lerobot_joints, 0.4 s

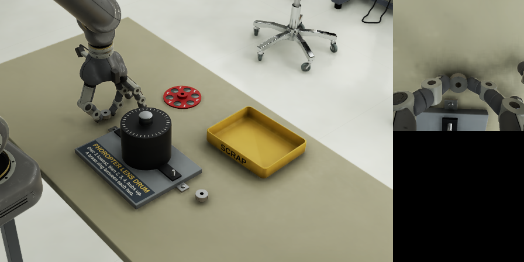R joints 4 7 9 131 -14 49 0, 436 30 27, 0 0 -100, 99 -11 0, 22, tips 0 -24 176, 30 95 176, 0 21 178, -30 95 176. Torso joints 656. Camera -417 -1040 1043, 59 52 -62, 68 -73 3
{"j1.pos": 4.0, "j2.pos": 7.1, "j3.pos": 9.0, "j4.pos": 131.2, "j5.pos": -14.4, "j6.pos": 48.7, "j7.pos": -0.1, "grip.pos": 14, "thumb_x.pos": 0.0, "thumb_y.pos": -23.9, "thumb_z.pos": 175.7, "index_x.pos": 30.3, "index_y.pos": 94.9, "index_z.pos": 176.4, "middle_x.pos": 0.0, "middle_y.pos": 21.0, "middle_z.pos": 178.1, "ring_x.pos": -30.3, "ring_y.pos": 94.9, "ring_z.pos": 175.9, "t1.pos": 655.9}

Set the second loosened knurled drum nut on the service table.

{"j1.pos": 4.0, "j2.pos": 7.4, "j3.pos": 9.0, "j4.pos": 131.4, "j5.pos": -14.3, "j6.pos": 48.1, "j7.pos": 0.1, "grip.pos": 16, "thumb_x.pos": 0.0, "thumb_y.pos": -26.0, "thumb_z.pos": 175.7, "index_x.pos": 30.3, "index_y.pos": 94.4, "index_z.pos": 176.6, "middle_x.pos": 0.0, "middle_y.pos": 23.6, "middle_z.pos": 178.2, "ring_x.pos": -30.3, "ring_y.pos": 95.4, "ring_z.pos": 176.5, "t1.pos": 655.9}
